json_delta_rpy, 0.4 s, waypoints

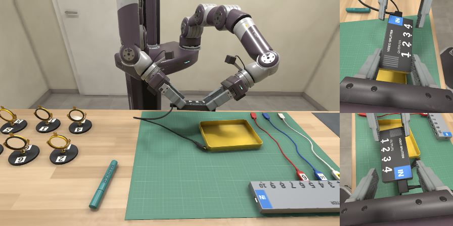R 416 -243 972, 67 40 -62, 68 -66 31, 78. L 487 -171 967, -41 -68 -61, -68 67 -29, 60. Camera 784 -639 1305, -59 56 -58, 67 74 3

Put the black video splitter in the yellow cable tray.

{"right": {"position": {"x": 2.9, "y": 1.2, "z": -5.0}, "rotation": {"roll": 0.0, "pitch": -0.1, "yaw": 0.1}}, "left": {"position": {"x": -0.5, "y": -0.1, "z": 0.9}, "rotation": {"roll": -0.2, "pitch": 0.2, "yaw": 0.0}, "grip": 0.53}}
